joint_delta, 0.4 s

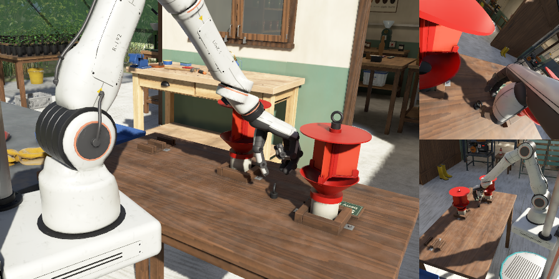R joints -7 19 119 -81 23 89, 653 14 952, 4 -7 -100, 94 -35 6, 42, tips 22 35 176, 33 98 178, 9 99 177, -14 57 92, -30 56 83. Torso joints 577. Base. Camera -193 -709 1392, 60 74 -31, 78 -62 4

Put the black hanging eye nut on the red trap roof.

R498509511437491570504t500498500i500502500m500502500r500500502l500500502 B500500500
